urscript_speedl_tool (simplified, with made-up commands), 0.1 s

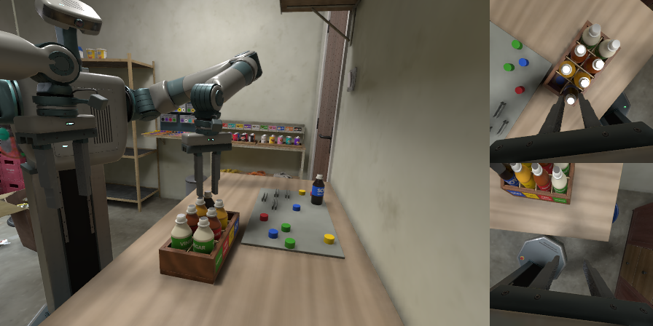R -360 201 472, 0 100 0, -22 0 -98, 60. L -97 245 646, 0 100 0, -84 0 -54, 35. Base. Camera 1180, 1 24 97, 100 -4 0

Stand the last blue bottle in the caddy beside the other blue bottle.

right: speedl(in_tool([0.000, 0.000, 0.000, 0.00, 0.00, 0.00]), a=5)
right: rq_move(136)
left: speedl(in_tool([0.003, -0.013, -0.080, 0.00, 0.00, 0.00]), a=5)
left: rq_move(185)
set_base([0.000, 0.000, 0.00])
